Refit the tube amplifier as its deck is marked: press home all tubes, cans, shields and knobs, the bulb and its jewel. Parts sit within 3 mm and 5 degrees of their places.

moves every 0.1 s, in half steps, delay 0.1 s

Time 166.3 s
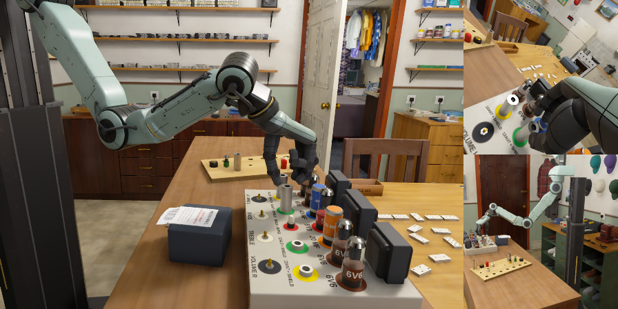C517 R533562415505600502593495535030t519531648i530581649m508580649r487549575e435540438

R500500500t500500501
Rm500499500r500500502
R498500498t500504501i500497501m500495500r500500501
Rt500506500m500495500
R500500500t500506500i500496500m500495500
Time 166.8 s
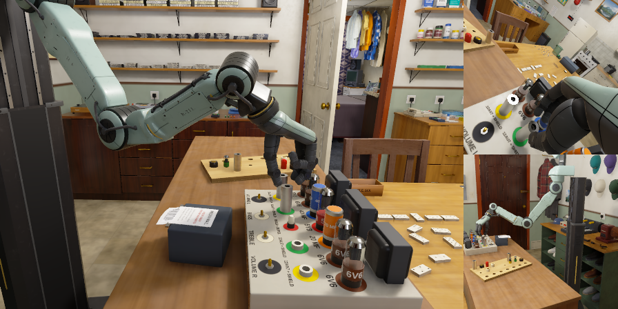C517 R533563415505600502593495535027t519533649i530580650m508578650r487548580e435540438

Rt500506500i500494500m500495500
Rt500505500i500494500m500495500
Rt500505500i500494500m500495500
Rt500506500i500494500m500494500
Rt500505500i500494500m500495500
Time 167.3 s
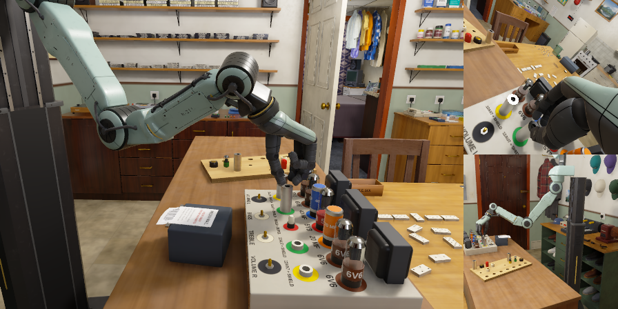C517 R533563415505600502593495535010t520542649i530572650m508570650r487548580e435540438

Rt500506500i500494500m500494500
Rt500506500i500493500m500494500
Rt500503499i500497499m500498499
Rt500508497i499495498m500496498r500500498
R500504500t500509497i499495498m500496498r500500496
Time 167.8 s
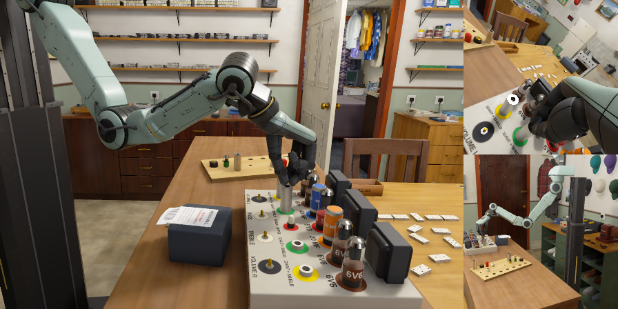C517 R533563415505600502593495535000t520549649i531563650m508563650r487548580e435540438

R500510500t501511497i499494498m499494498
R498520500t500504500i500497500m499498500r500500496
R498528500t500503499r500500497
R498540500t500504499i499497499m500498499r500501497
R500548502r500501500
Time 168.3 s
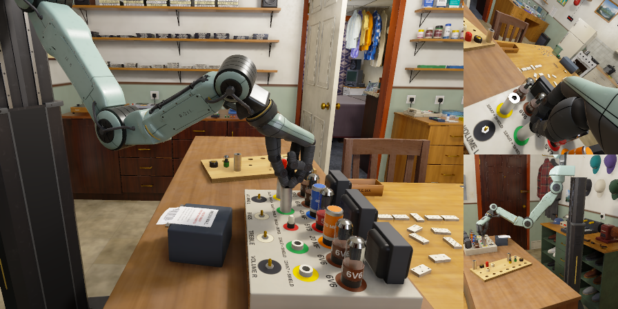C517 R533564415506600502593494535000t519552648i531563651m508562650r487549574e434540438

R500548504t501504499i499496498m500496498
R502546504t501505498i499495498r500501500
R504528502m500495498r500500498
R504510502t501506498i498494498r500501497
R504506502t501508498m500494498r500501497
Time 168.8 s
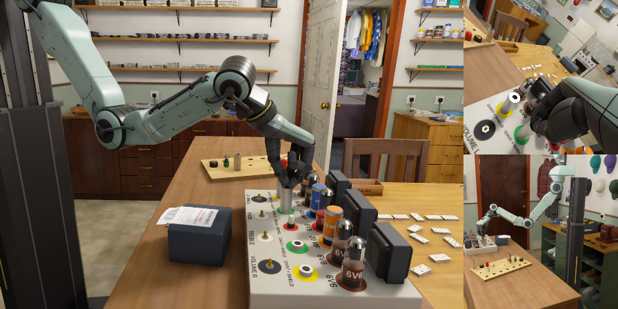C517 R533564415505600502593495535000t519552648i531563650m508563650r487550572e434541438

Rt501508498r500501497
Rt501506498i499497499m499497498
R500508500t500503499i500498499m499498499r500499502
Rr500498504
R500502500t501501499i500499499m500500499r500499504
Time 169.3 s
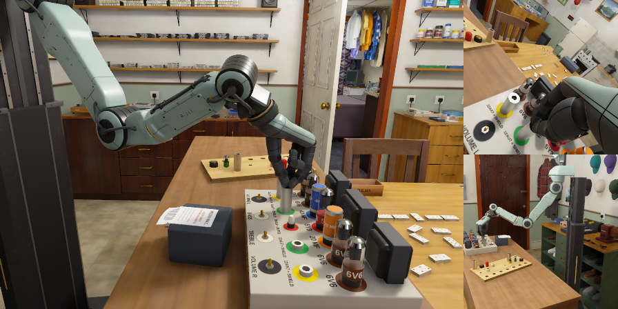C517 R533564415505600502593495535000t519552648i531562650m508562650r487550571e435540438

R500496500t500493500i500507500m500507499r500499505
R498482508500502500500t500484501i500515501m500515500r500499506
R495468522500504500500t500482501i501517501m500516501r500499506
R490468548500510500500i500511500m500511500
R483476579500518500500r500500501
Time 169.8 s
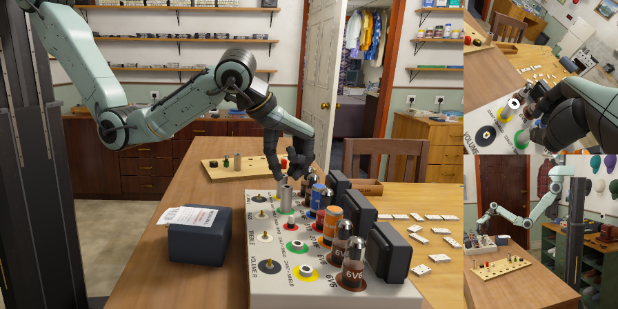C517 R532559418505600502594495533023t519536649i532578651m508578650r487548579e435541439

R477486597500520500500
R477494603500520500500
R477500603500520500500
R475504603500518500500
R475506603500518502500
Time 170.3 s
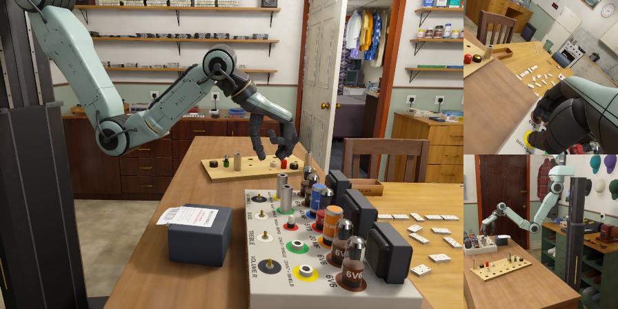C517 R526557445506600500599494514028t520533649i531580650m508580649r487548580e427549454

R477508603502518502500
R477510603502518500500
R477510603500518500500
R475512603500516500500
R475514603500516500500
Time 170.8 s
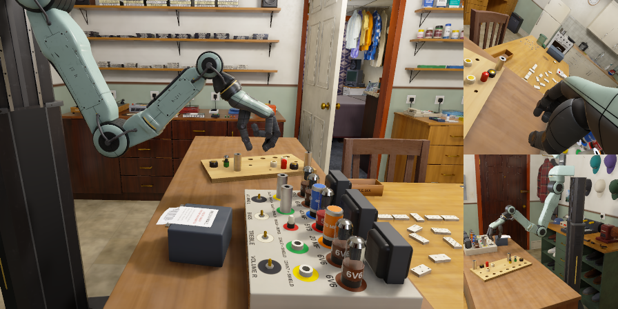C517 R520559474506600499600494496028t520533649i531580650m508580649r487548580e418554468

R477516603500518500500
R477518601502518502500
R477520601502518502500
R477522601500518500500
R477524599500518500500
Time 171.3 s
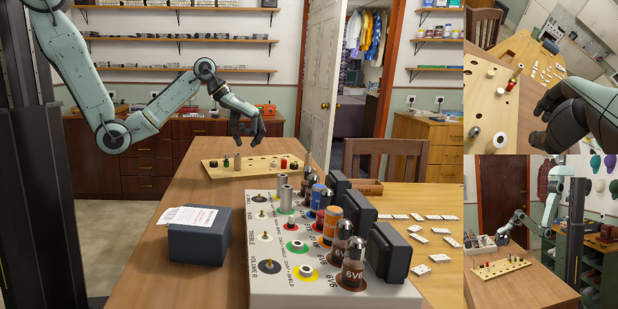C517 R513564502505600499598495478028t520533649i531580650m508580649r487548580e412555479

R477530595502520500500
R483532581502518500500
R488534556500512500500
R493528530500506502500
R496512510
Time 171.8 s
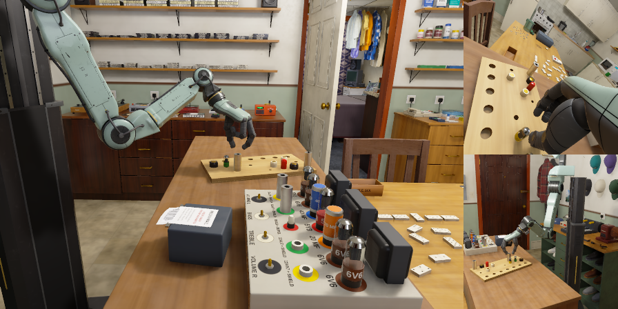C517 R508572523505600497593494464028t520533649i531580650m508580649r487548580e411554488

R500502502502500500500
hold
R500500500
R500510500t500506500i500496500m500497501
R500532500t500507500i500495500m500496501
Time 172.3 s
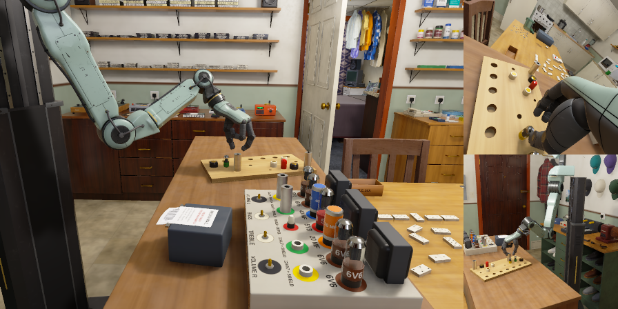C517 R508573524505600498593495463028t520533649i531580650m508580649r487548580e411554488

R500544498t500507500i500494500m500495500
R500540498t500506500i500494500m500494500
R498528498t500505500i500494500m500494500
R498516500t500500499i500497500m500495500
Rt500504498i499498499m500499499
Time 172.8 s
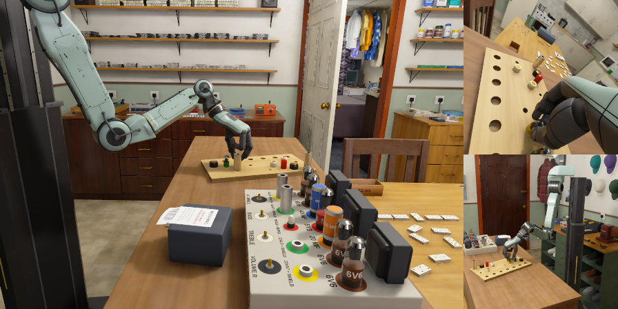C517 R508583524505600498593495463013t520540649i531572651m508572651r487548580e408556486

Rt501510497i499496498m500498498r500500497
Rt501516495i498494497m500496497r500500496
Ri499493498m500495498
Rm500494498r500500496
hold
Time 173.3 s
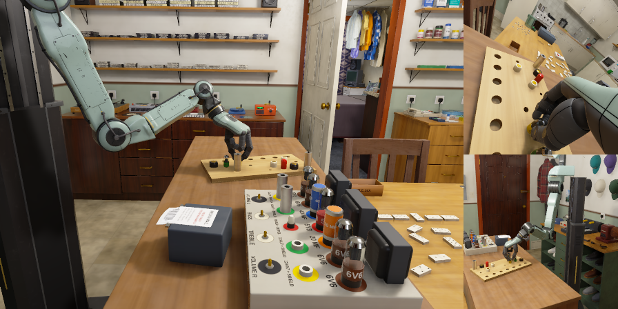C517 R508583524505600498593495463010t519543648i531572650m508572650r487548576e408556486

Rt501512496i498492497m500494497r500500497
Rr500501497
hold
R500486500t502513496r500501497
R500462500
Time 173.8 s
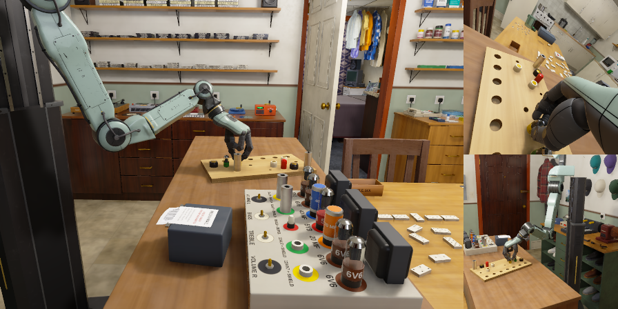C517 R508583524505600498593495463010t519542648i531572650m508572649r487549571e408556486

R502436494r500501498
R504416486
R505418464500502500500r500502498
R510432436500506500500
R513452412498508502500
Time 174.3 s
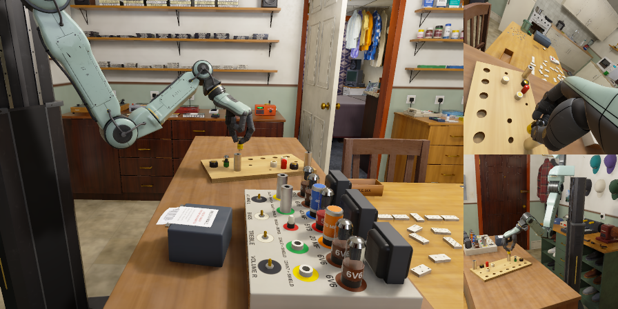C517 R509564518505600499592494462010t520542648i531572650m508572649r487551568e413554488

R515466401498510502500
R515474399500508500500
R515480399500508500500
R515486399498508500500
R515490397498508500500
